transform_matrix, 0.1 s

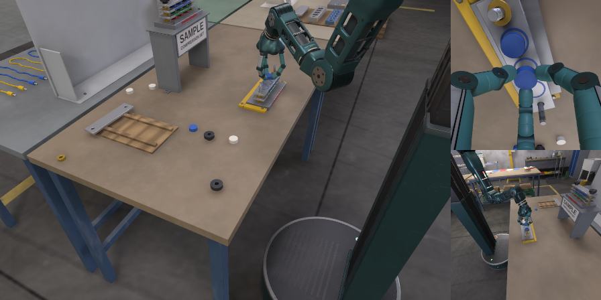R 409 -267 892, 0 0 -100, -64 77 0, 24, tips 0 -21 152, 18 10 152, -17 10 152. Base. Camera 62 763 1442, 35 -68 -65, -89 -45 -2
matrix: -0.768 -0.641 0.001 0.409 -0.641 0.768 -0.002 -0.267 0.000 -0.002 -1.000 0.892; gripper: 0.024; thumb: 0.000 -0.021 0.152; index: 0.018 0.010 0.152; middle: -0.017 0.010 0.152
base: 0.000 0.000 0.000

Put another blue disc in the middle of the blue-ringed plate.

matrix: -0.768 -0.641 0.001 0.409 -0.641 0.768 -0.002 -0.267 0.000 -0.002 -1.000 0.891; gripper: 0.010; thumb: 0.000 -0.016 0.150; index: 0.013 0.005 0.149; middle: -0.012 0.005 0.150
